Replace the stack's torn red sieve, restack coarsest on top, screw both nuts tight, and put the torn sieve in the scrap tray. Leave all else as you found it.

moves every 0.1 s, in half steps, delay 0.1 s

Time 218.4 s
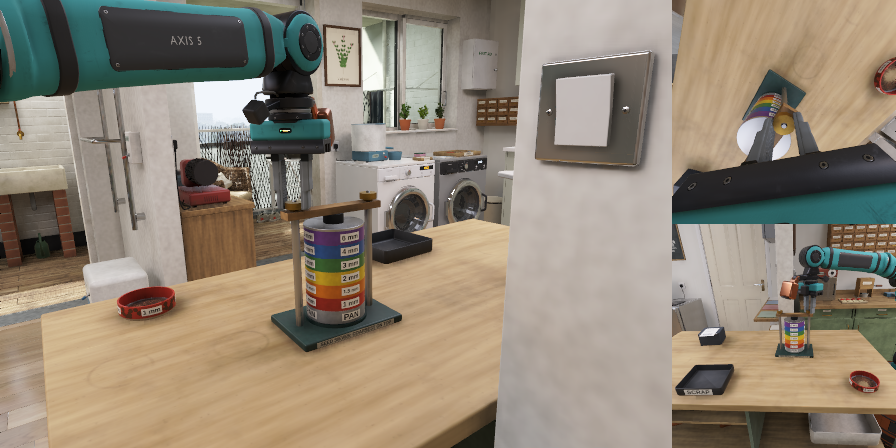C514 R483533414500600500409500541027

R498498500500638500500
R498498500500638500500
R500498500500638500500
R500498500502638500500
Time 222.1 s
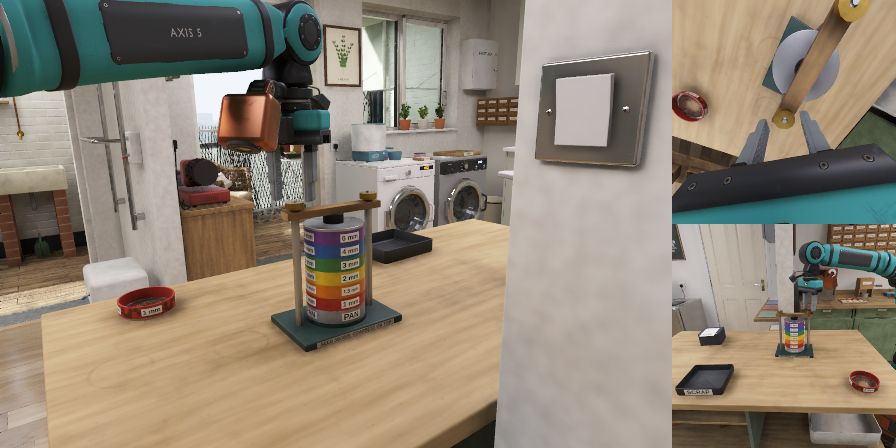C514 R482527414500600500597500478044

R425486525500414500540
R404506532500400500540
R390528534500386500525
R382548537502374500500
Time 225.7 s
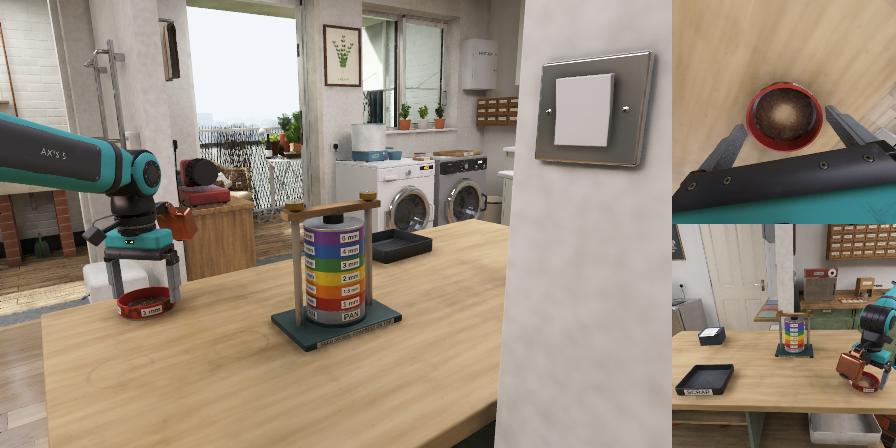C514 R409581440500600500403501522110

hold
R502500498
R502498498502500502460
R502498498500500502460
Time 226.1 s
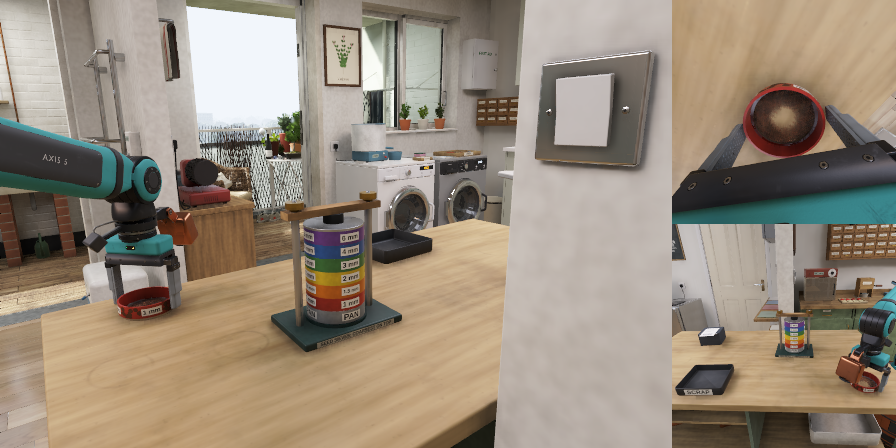C514 R409583440500600500403500522106

R500496498500500500460
R500496498500500500490
R500496498500500500490
R499496496500500500490
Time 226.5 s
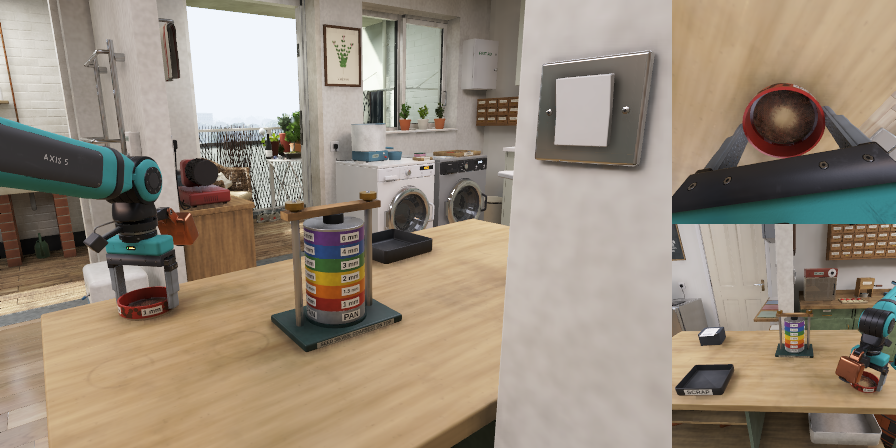C514 R409583440500600500403500522099

hold
hold
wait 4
R502484498
R502466498
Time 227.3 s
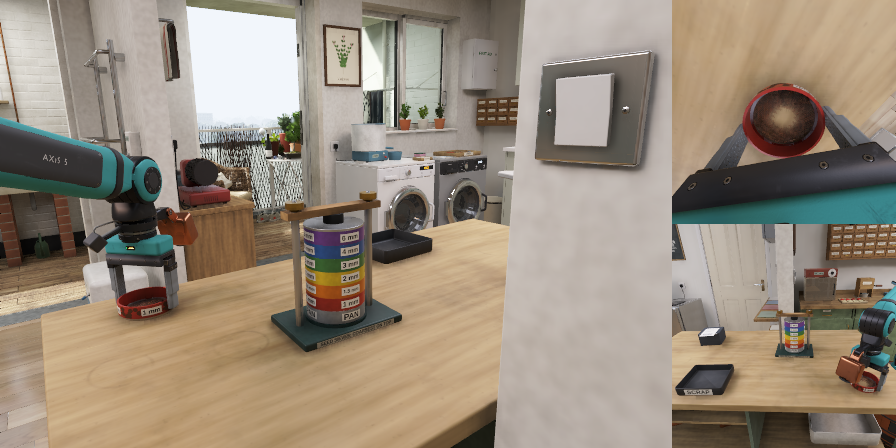C514 R409582440500600499403500522099

R500438498
R500418498
R500420498
R500436498
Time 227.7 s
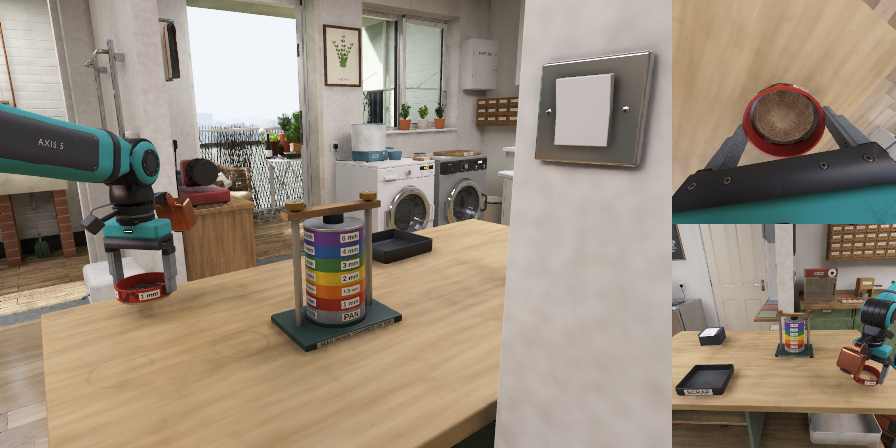C514 R409571440500600500403500522099

R502462498
hold
hold
hold
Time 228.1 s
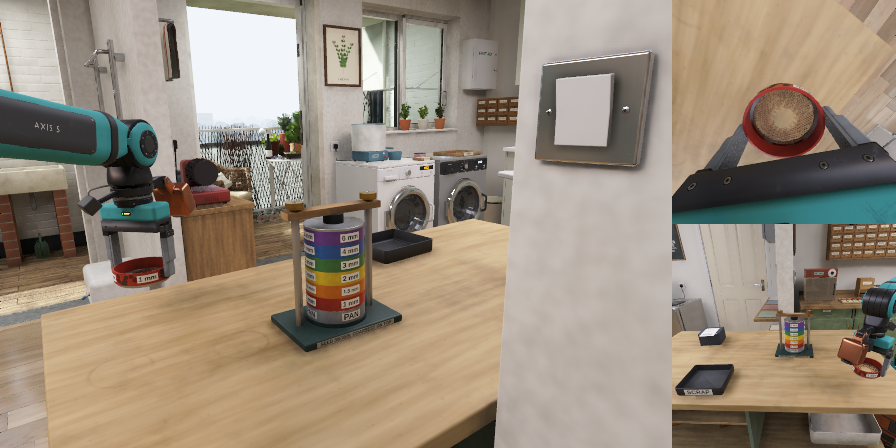C514 R409567440500600500403500522099

hold
B500501499
B500503498
B499507495
B499512493
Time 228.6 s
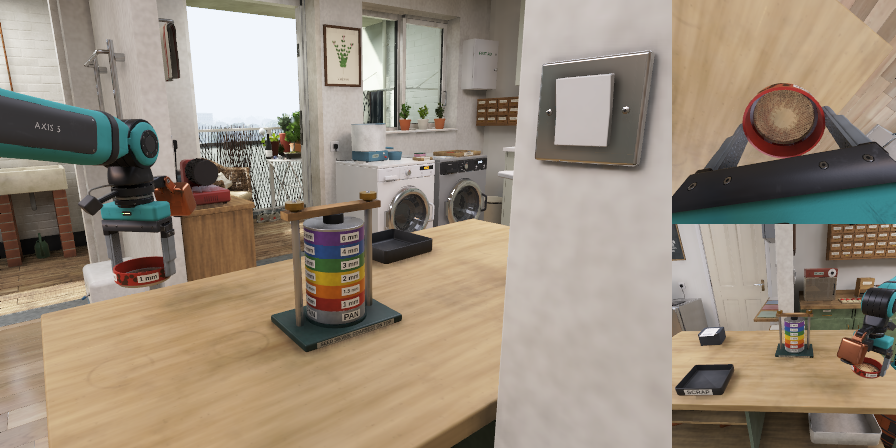C514 R410567440500600500403500523099

B499516490
B499519487
B498523484
B498527482
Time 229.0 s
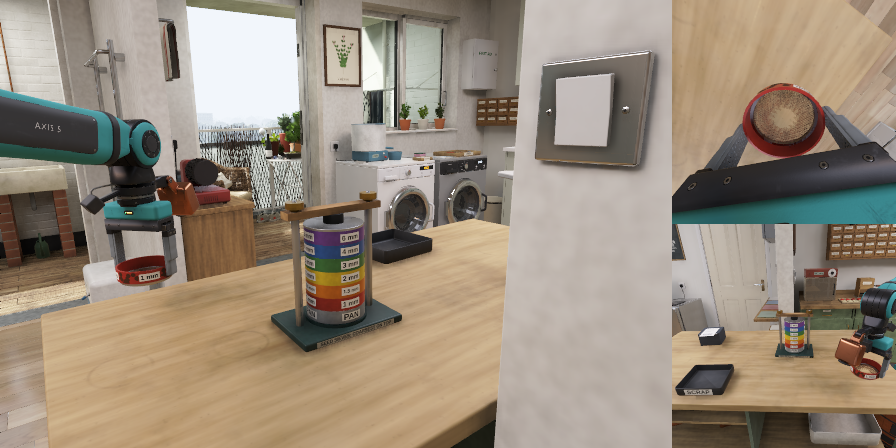C514 R410567442500600500404500527099

B498531480
B498534477
B497538475
B497541473
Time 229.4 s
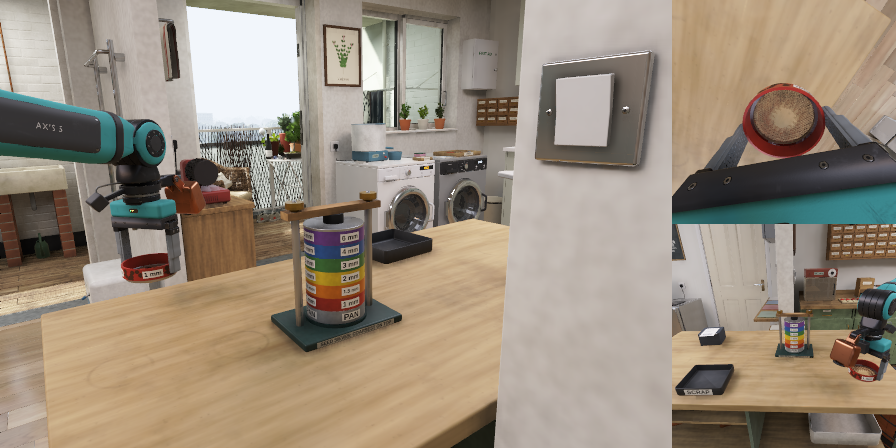C514 R411567447500600500406500533099

B497545470
B498548468
B497551466
B497554464
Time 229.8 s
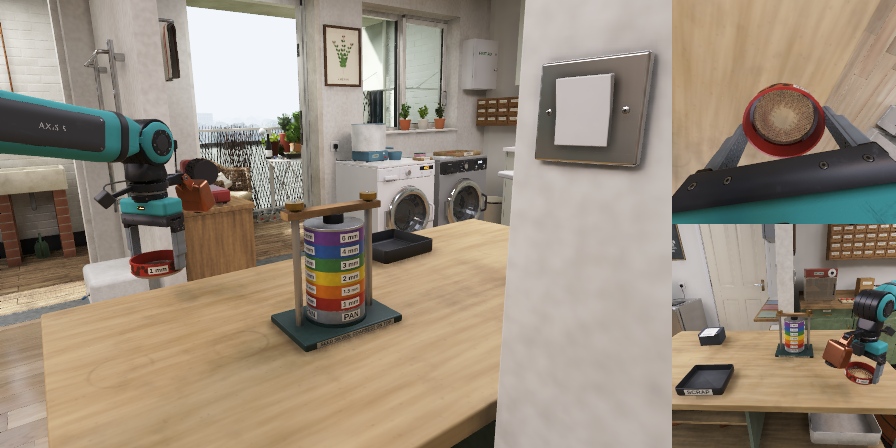C514 R412567453500600500409500541099

B497557462
B497560461
B497563459
B497565457
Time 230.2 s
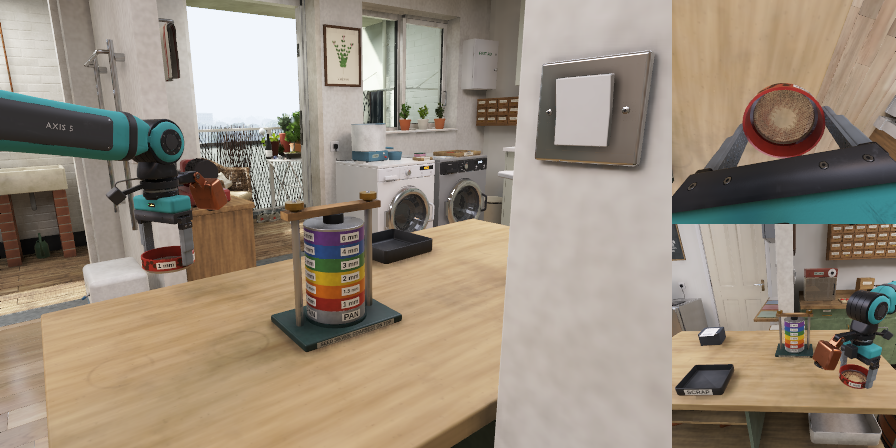C514 R415567460500600500414500551099

B497567455
B497569454
B497571453
B497572452
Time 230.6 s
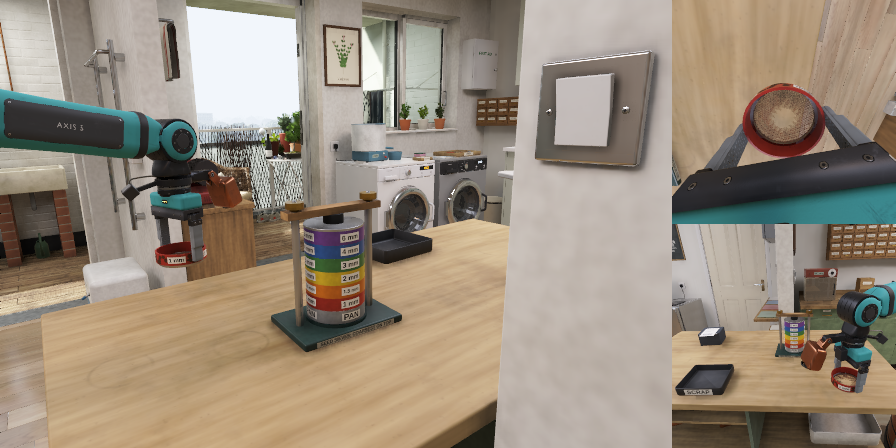C514 R419567468500600500422500562099

B497574451
B497576450
B496577449
B496577448
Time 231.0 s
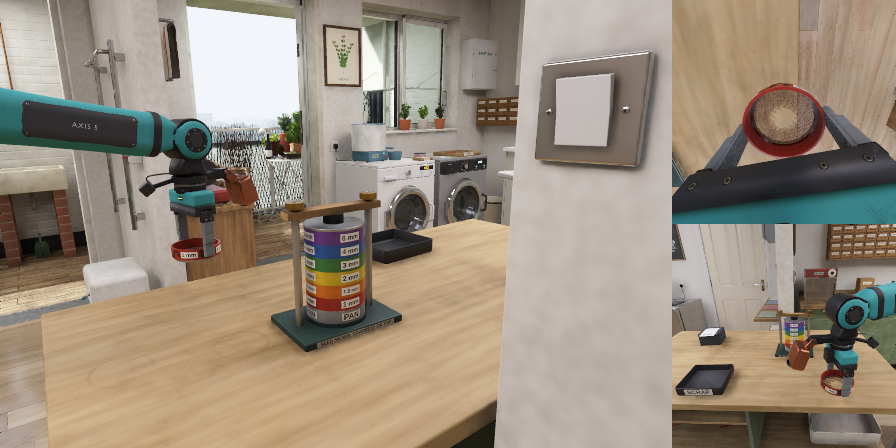C514 R425567476500600500432500573099

B497578448
B497579448
B497579448
B497579447
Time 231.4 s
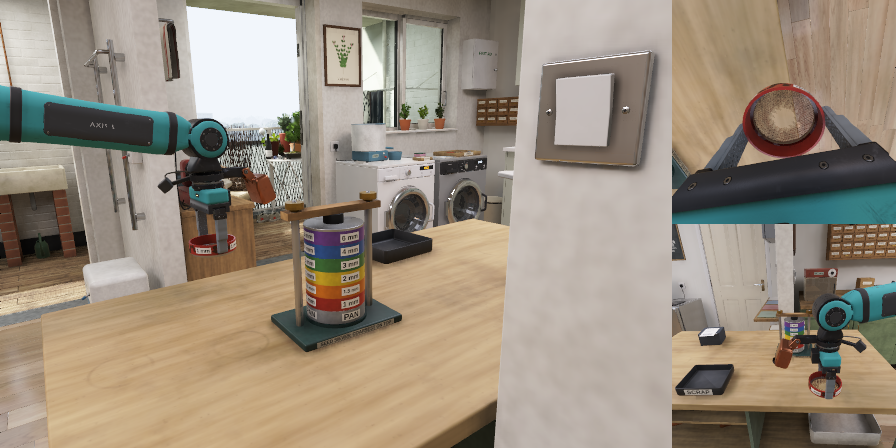C514 R432567483500600500444500583099

B497579447
B497579447
B497579448
B497578449
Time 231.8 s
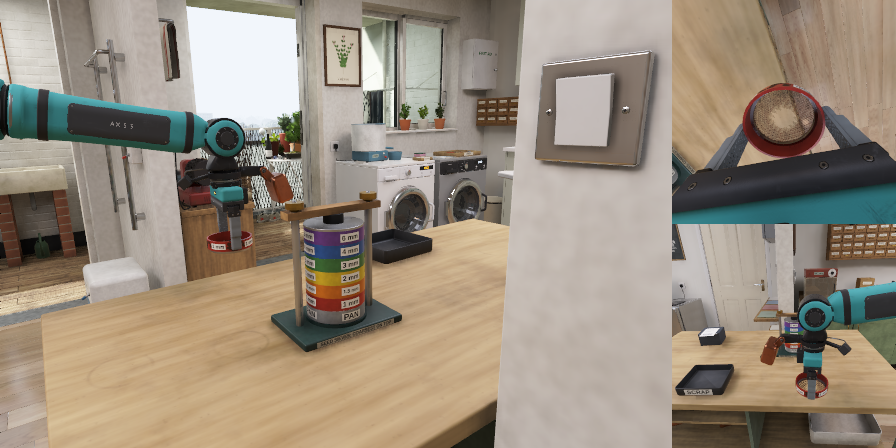C514 R441567489500600500457500590099

B497577449
B497576450
B497575450
B497573451
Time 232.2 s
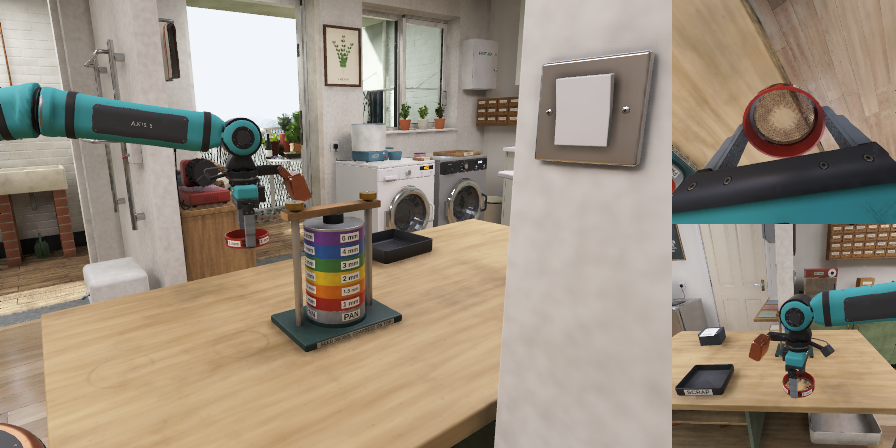C514 R449567494500600500471500596099

B497571452
B497569454
B497568455
B497566457
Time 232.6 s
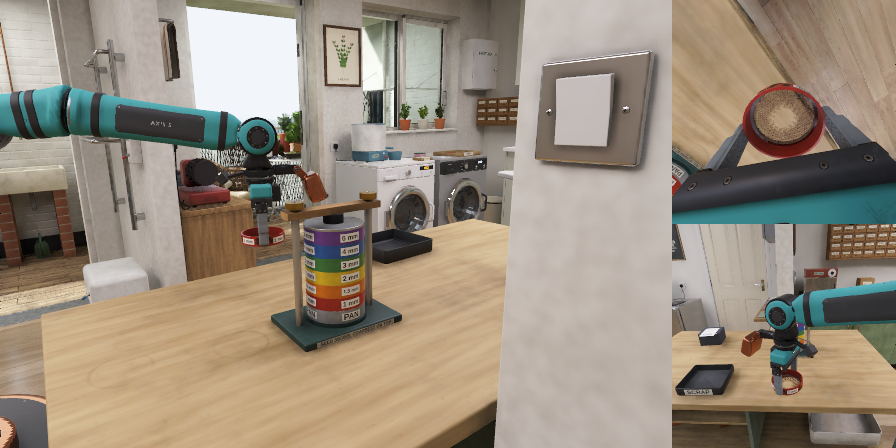C514 R458567496500600500484500599099

B497563458
B497560460
B497558462
B497555464
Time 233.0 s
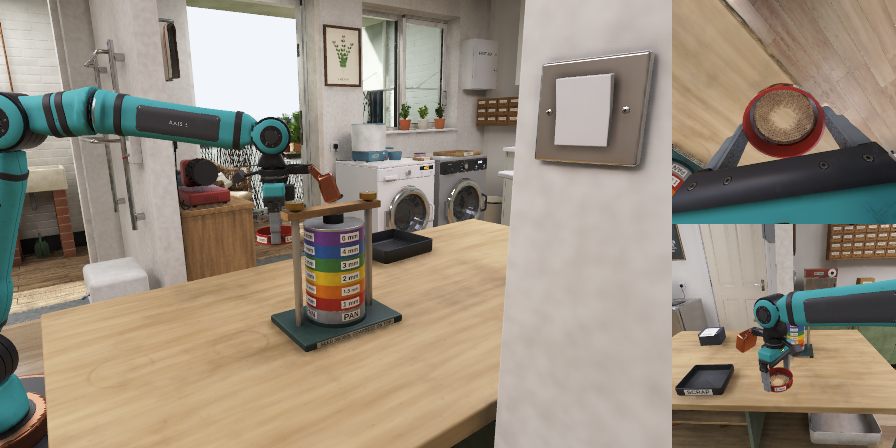C514 R466567498500600500496500600099

B497552465
B497549467
B497546469
B497542472
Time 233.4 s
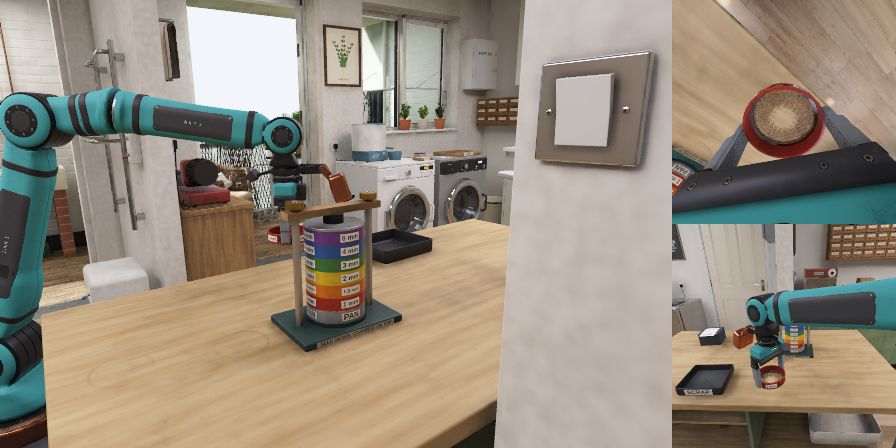C514 R472567499500600500506500600099

B497539474
B498535477
B498532479
B498528481
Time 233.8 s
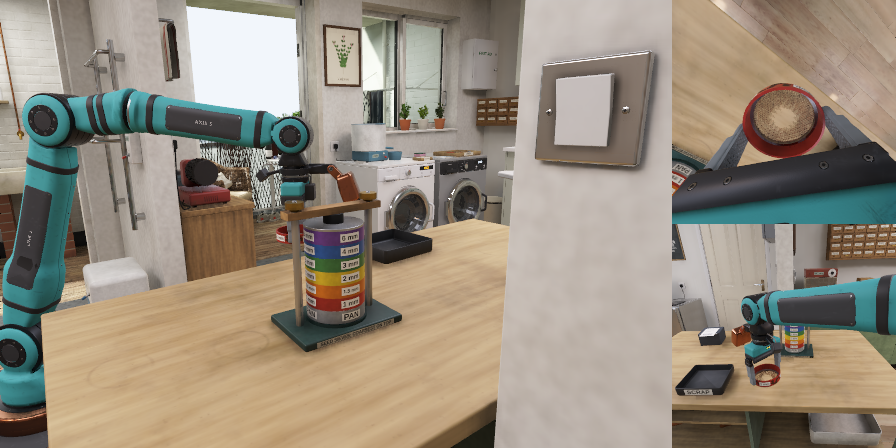C514 R477567499500600500512500599099

B498524483
B499520487
B499516489
B499513492
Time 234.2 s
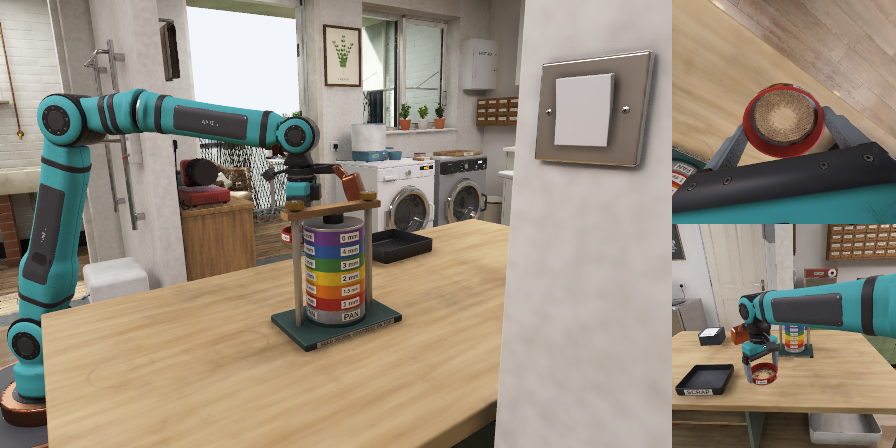C514 R480567499500600500517500599099

B499509494
hold
hold
hold
